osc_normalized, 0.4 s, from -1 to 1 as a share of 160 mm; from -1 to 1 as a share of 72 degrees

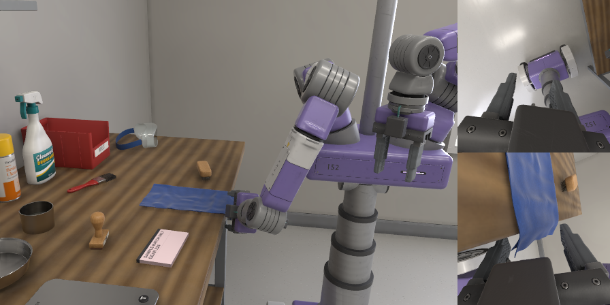R 235 -381 895, -82 -41 -41, -45 0 89, 77. L 420 -42 1113, 0 0 -100, -58 -82 0, 51. Camera 1186 -284 1404, -93 -11 -34, -13 99 3

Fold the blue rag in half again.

[-0.002, 0.000, 0.002, 0.000, 0.000, 0.000, 0.26, 0.000, 0.000, 0.000, 0.000, 0.000, 0.000, -0.09]
